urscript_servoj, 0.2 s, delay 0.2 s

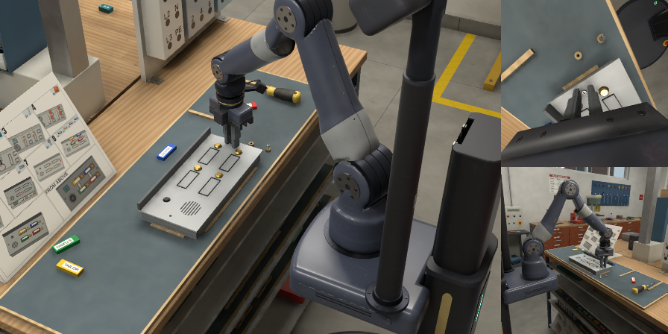R joints 20 38 93 0 50 88, 471 -146 60, 0 0 -100, -96 30 0, 15. Torso joints 542. Base. Camera -330 1219 1293, 37 -67 -64, -88 -47 -2
servoj([0.3417, 0.6594, 1.6147, 0.0028, 0.8689, 1.5277])
rq_move(221)
set_torso([0.542])
set_base([0.000, 0.000, 0.0000])

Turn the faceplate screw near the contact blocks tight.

servoj([0.3388, 0.6605, 1.6137, -0.0026, 0.8700, 0.6398])
